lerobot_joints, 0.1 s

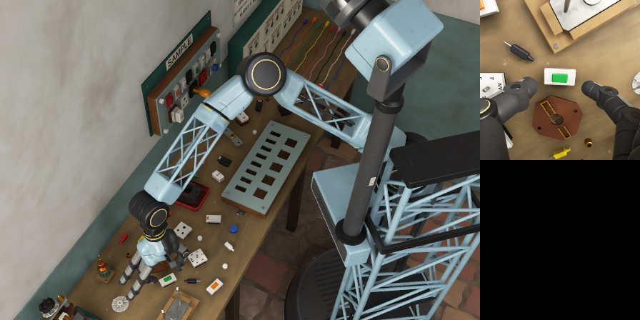R joints -57 58 52 89 -42 56 14, 28 732 860, -14 -4 -99, -27 96 0, 57, tips 0 -41 176, 30 123 159, 0 39 178, -30 123 159. Torso joints 462. Camera -799 734 2347, 61 -17 -77, -26 -97 1
{"j1.pos": -57.5, "j2.pos": 57.7, "j3.pos": 51.6, "j4.pos": 89.5, "j5.pos": -41.6, "j6.pos": 56.5, "j7.pos": 13.7, "grip.pos": 37, "thumb_x.pos": 0.0, "thumb_y.pos": -40.9, "thumb_z.pos": 175.7, "index_x.pos": 30.3, "index_y.pos": 122.7, "index_z.pos": 158.9, "middle_x.pos": 0.0, "middle_y.pos": 39.1, "middle_z.pos": 178.0, "ring_x.pos": -30.3, "ring_y.pos": 122.7, "ring_z.pos": 158.9, "t1.pos": 462.4}

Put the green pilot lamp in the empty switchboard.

{"j1.pos": -58.2, "j2.pos": 58.7, "j3.pos": 50.5, "j4.pos": 89.8, "j5.pos": -42.2, "j6.pos": 55.0, "j7.pos": 14.1, "grip.pos": 38, "thumb_x.pos": 0.0, "thumb_y.pos": -41.6, "thumb_z.pos": 175.7, "index_x.pos": 30.3, "index_y.pos": 125.2, "index_z.pos": 156.4, "middle_x.pos": 0.0, "middle_y.pos": 39.3, "middle_z.pos": 177.9, "ring_x.pos": -30.3, "ring_y.pos": 125.2, "ring_z.pos": 156.4, "t1.pos": 462.4}
